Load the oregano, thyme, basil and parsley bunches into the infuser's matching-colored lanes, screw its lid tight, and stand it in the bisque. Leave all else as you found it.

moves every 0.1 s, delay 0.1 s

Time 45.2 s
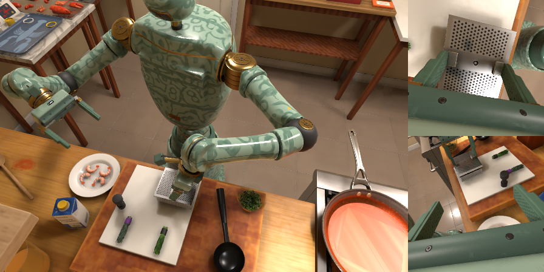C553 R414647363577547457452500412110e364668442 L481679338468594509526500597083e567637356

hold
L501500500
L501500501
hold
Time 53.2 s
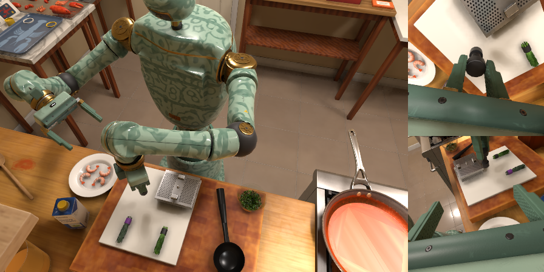C553 R417649362578546458453500412110e364668441 L459666331500600499542499409028e524631348

R532526486499494498500 L550503515
R534528484499494498500 L542503512
R534528484499494498500 L532501509500500499500
R534529485499494498500 L517500506
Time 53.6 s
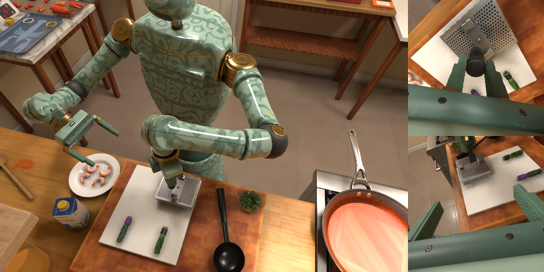C553 R430660355583543465462500408110e372674436 L478667337500600499542499409028e545634348

R534528485499494498500e526513486
R533528484499494498500
R533528484499494498500
R527523487499495498500
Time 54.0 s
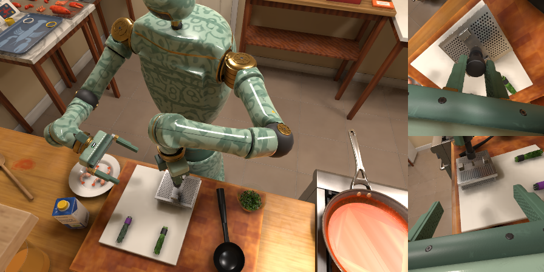C553 R446673349588540474471500404110e383679430 L481667338501600499542499409028e549634349

R520517491499497499500 L501500501
R510508496
R503502499
R500500500500500500500
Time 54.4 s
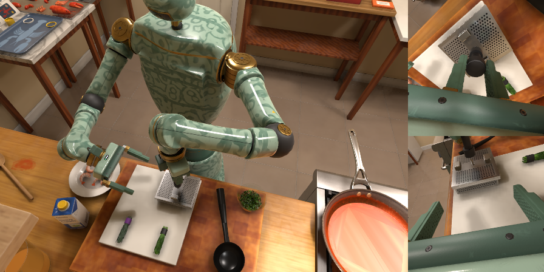C553 R453679345589539477475500403110e390680426 L481667338501600499542499409028e549634349

hold
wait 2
R500499501
R504501500 L500502500
R510504498 L499506500
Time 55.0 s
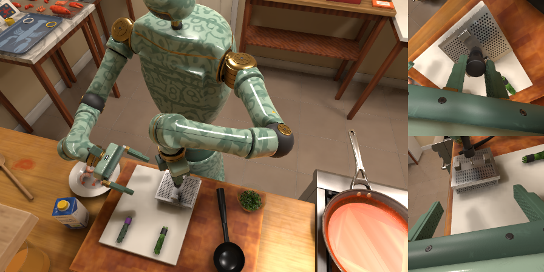C553 R453679345589539477476500403110e390680426 L481667338501600499542499409028e549634349

R517507496 L500508500501500500500
R524510495499500500500 L500505500
R526511494 L500502500
R524510495 L501501501
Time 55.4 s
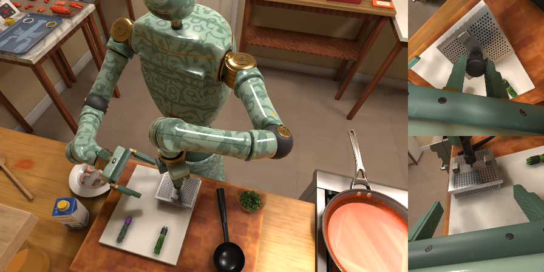C553 R460682344589539477476499403110e394682424 L481670338501600500542500409028e549636349

R520507496 L501501501
R516504496 L500501501
R512502497 L500501501
R509501498e509502498 L500502501
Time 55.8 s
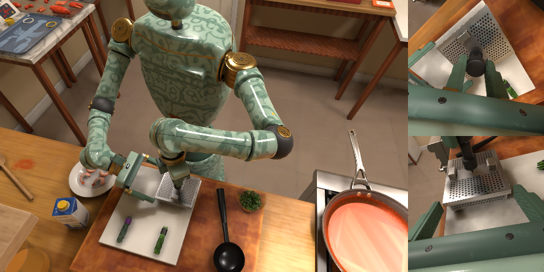C553 R469685342589539477476499403110e400682422 L481671338501600500542500409028e549637349

R505500499 L500501501
L500501500
R501499500 L500502500
L500503500
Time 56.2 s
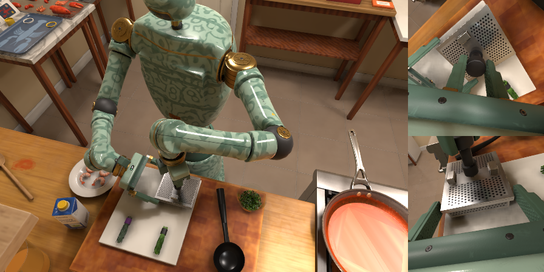C553 R472686341589539477476499403110e402683421 L481672338501600500542500409028e549637349

L500502500
L500502500
hold
hold
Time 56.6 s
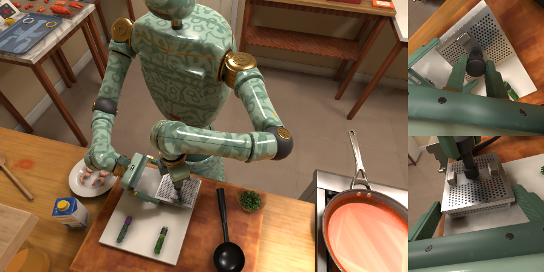C553 R472685341589539477476499403110e403683421 L481672338500600501542500409028e549638349

R499500501500500500486 L500502500499524500500
L500502501499548500500
R500500500 L500502501499557500500
L500502501499558500500
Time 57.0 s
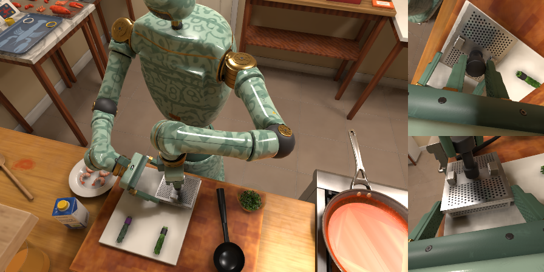C553 R472686341589538477476499403103e402683421 L481672338500600501498501400028e550636349

L500502501499559500500
R500500501500500500490 L500502501499558500500
L500502501499558500500
L500502501499558501500
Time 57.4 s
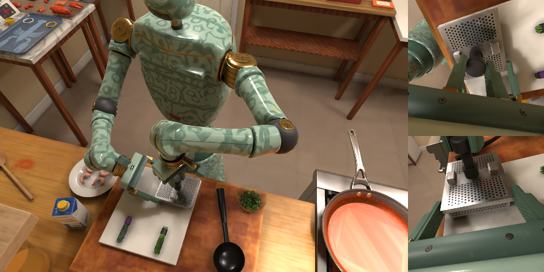C553 R472686341589538477476499403103e402683421 L481672338501600501422501438028e551631350

R500500500 L500502501499559501500
L500502501499559501500
L500502502500558501500
L500502502500558501500
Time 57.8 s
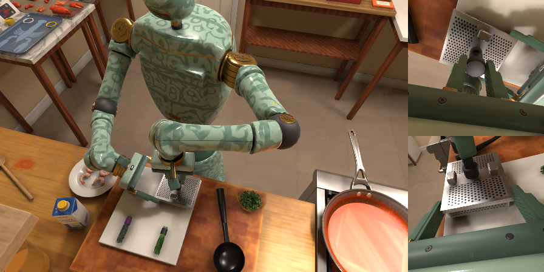C553 R472686341589538477476499403103e402683421 L481673338501600500402502520028e551627350

L501502502500558501500
L501502502501559501500
L501502501501559500500
L501502501501558500500
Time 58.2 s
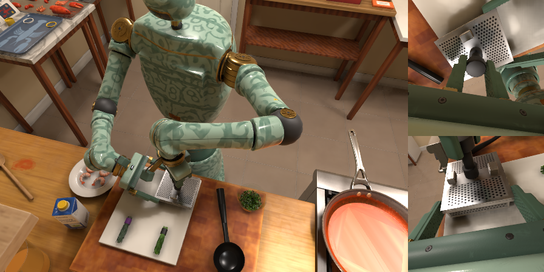C553 R472686341589538477476499403103e402683421 L481673338501600499453501588028e552623351

L501502501501558500500
L501502501501558500500
L501502501500559499500
L501502500500559499500
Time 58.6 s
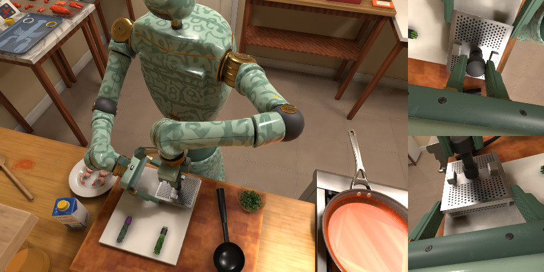C553 R472686341589538477476499403103e402683421 L481673338500600499537500593028e552620352

L501502500500558499500
L501502500500558500500
L501502500500559499500
L500502500500558499500
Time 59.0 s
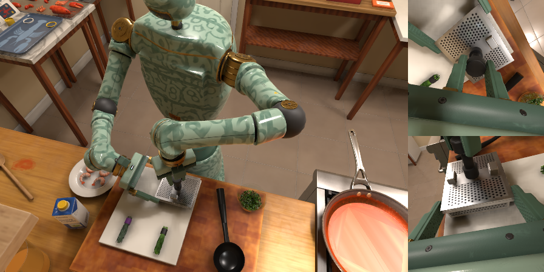C553 R472686341589538477476499403103e402683421 L481673338500600500595500532028e552618353

L500502499500558500500
L500502500499555500500
L500502500499535500500
hold
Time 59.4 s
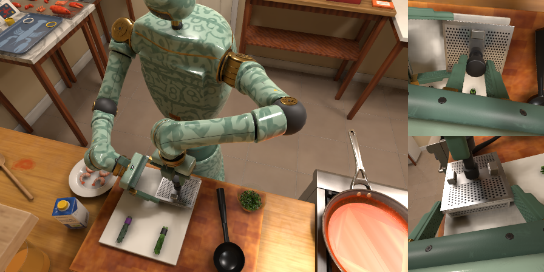C553 R472686341589538477476499403103e402683421 L481673338500600500589500454028e552615353

hold
hold
L499502500500476500513
L500502500500451500500
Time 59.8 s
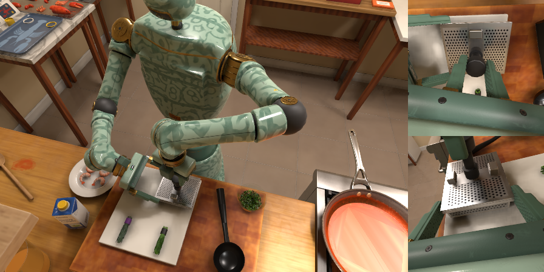C553 R472686341589538477476499403103e402683421 L481673338500600500589500454028e552615353

L500501500500442500500
L500499500500442500500
L500499500500442500500
L500500500500442500500
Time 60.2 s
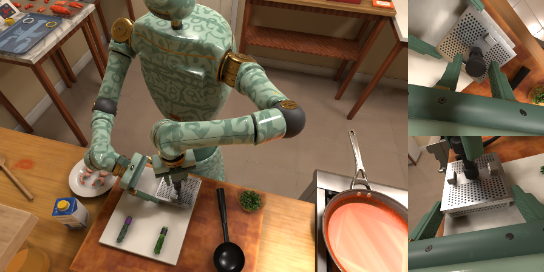C553 R472686341589538477476499403103e402683421 L481673338501600500593500537041e552617353

L500500501500441500500
L500500501500441500500
L500500501500442500500
L500500500500442500500
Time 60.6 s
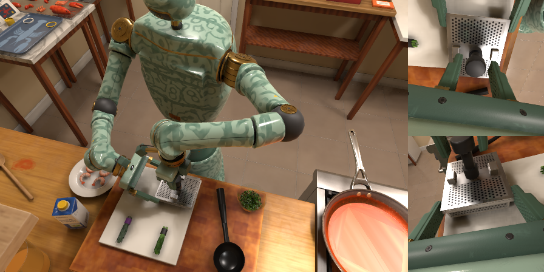C553 R472686341589538477476499403103e402683421 L481673338501600500530500595041e552620352

L501500500500441500500
L501500500500441500500
L500499501500442500500
L500500501500442500500
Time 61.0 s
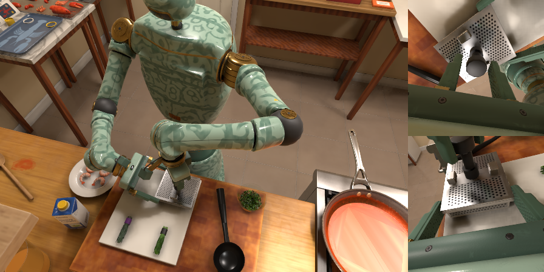C553 R472686341589538477476499403103e402683421 L481673338501600500445501583041e552623351

L500500500500442500500
L500500500500441500500
L500500500500441500500
L500499501500442500500
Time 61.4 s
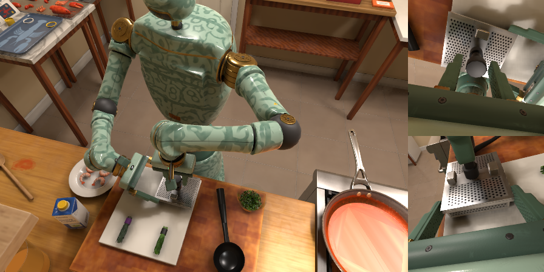C553 R472686341589538477476499403103e402683421 L481673338501600500400501510041e552627350

L501499501500442500500
L500500501500442500500
L500500500500441500500
L500500500501442499500
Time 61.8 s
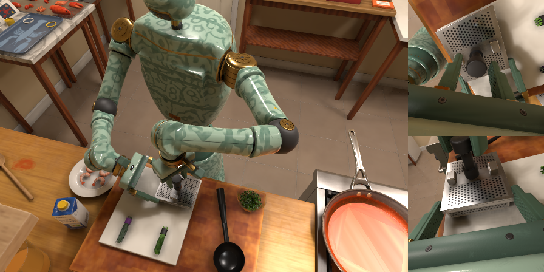C553 R472686341589538477476499403103e402683421 L481673338500600500429500429041e551631350

L500500501501442500500
L500500501500441500500
L501500501500442499500
L500500500500446500500
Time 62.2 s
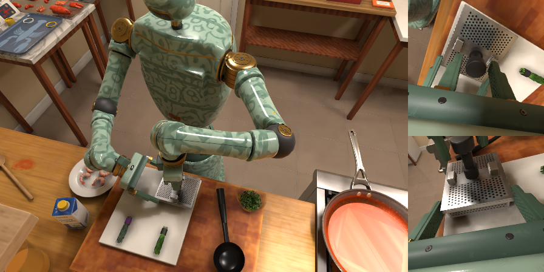C553 R472686341589538477476499403103e402683421 L481673338501600500510500401041e550636349

L500500500500466500500
hold
hold
L500500501500500500500
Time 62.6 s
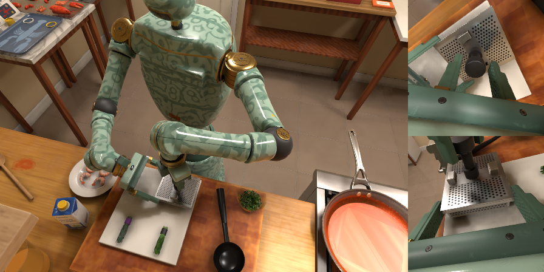C553 R472686341589538477476499403103e402683421 L481673338501600500549499413041e549639349

hold
hold
L500499500500525500460
L500499500500550500500
L501499500500558500500
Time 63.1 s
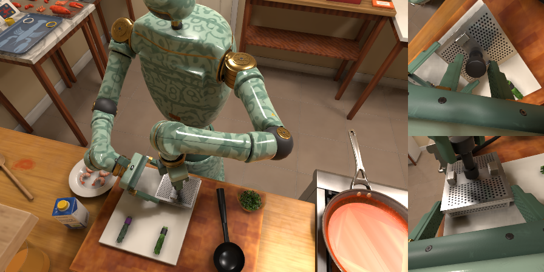C553 R472686341589538477476499403103e402683421 L481673338501600500526500403028e549638349

L500499501500558500500
L500499501500559500500
L500499501500559500500
L500499501500559500500
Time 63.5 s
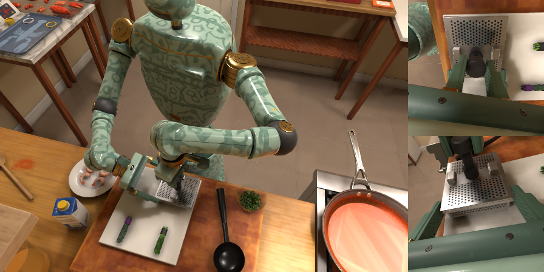C553 R472686341589538477476499403103e402683421 L481673338501600500442500419028e551633350

L500499501500559500500
L500499501500558500500
L500499501500558500500
L500499501500559500500
